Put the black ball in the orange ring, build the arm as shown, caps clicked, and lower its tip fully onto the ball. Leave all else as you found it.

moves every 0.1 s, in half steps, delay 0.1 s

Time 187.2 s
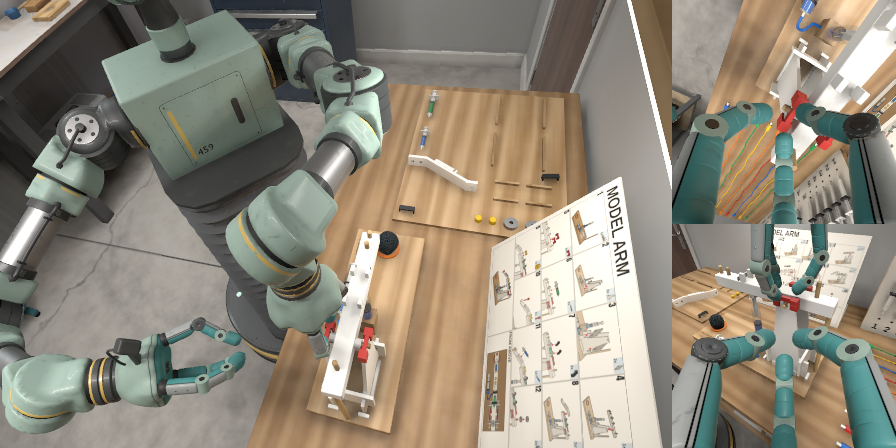C554 R449640297594522525512549413020t500482646i515509647m484509647e334643316 L480639305499600500571500570026t500521647i518490647m482490646e499595372

L500512504
L500514504
L500514504
L502514504
L502518504
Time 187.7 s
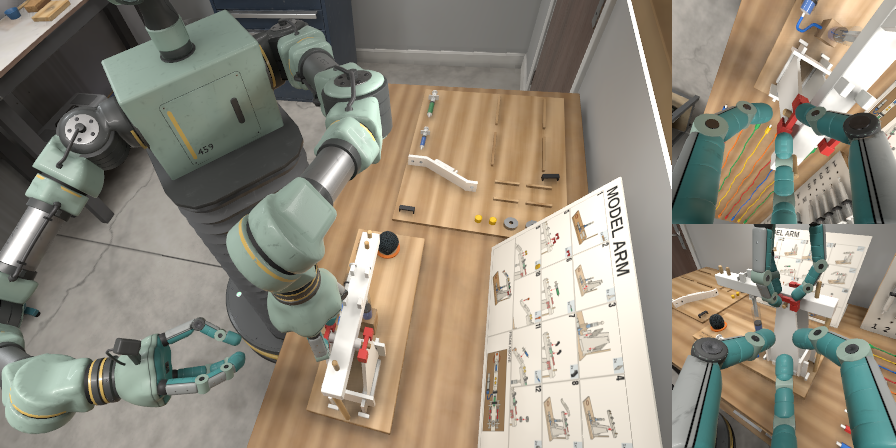C554 R449640297594522525512549413020t500482646i515509647m484509647e334643316 L479642305500600500571500571025t500521646i518490647m482490646e499597372

L502522504m500500501
L501528503
L501530503
L501530503
hold
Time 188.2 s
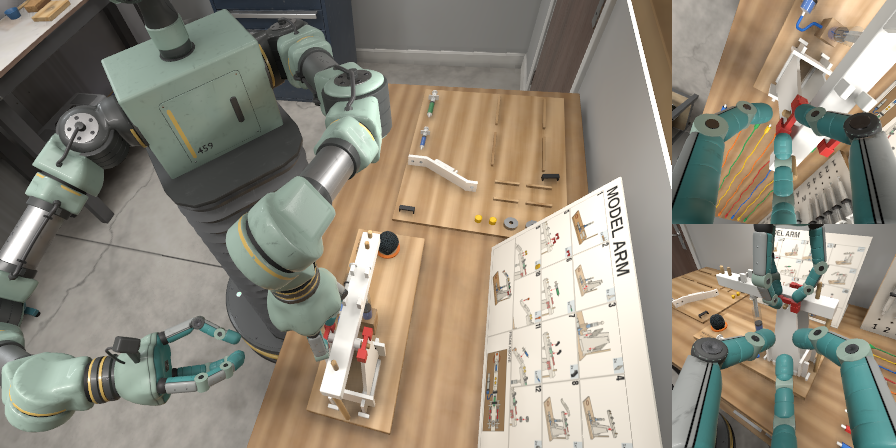C554 R449640297594522525512549413020t500482646i515509647m484509647e335643316 L479642305501600499571500571025t500520646i518490647m482489646e500597371

L503520502t500500501i497502499m501502500
L503510502t500496499i493504497m506505498
L503500502t500494498i490506495m508506496
L501486503i493504496m508506497
L499460502i497502499m503502499
